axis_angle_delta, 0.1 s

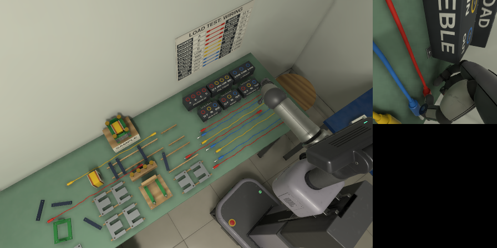R 466 -477 7, -35 -56 -75, 92 -34 -17, 10, tips 14 23 90, 15 56 92, 5 36 63, -8 34 56. Base. Camera 232 446 1329, 28 -28 -92, -69 -72 1

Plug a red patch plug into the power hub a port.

position: 0.8 -0.1 -0.2; gripper: 1.0; thumb: 0.0 0.1 0.0; index: 0.0 0.0 0.0; middle: 0.0 0.0 0.0; ring: 0.0 0.0 0.0
base: 0.0 0.0 0.0
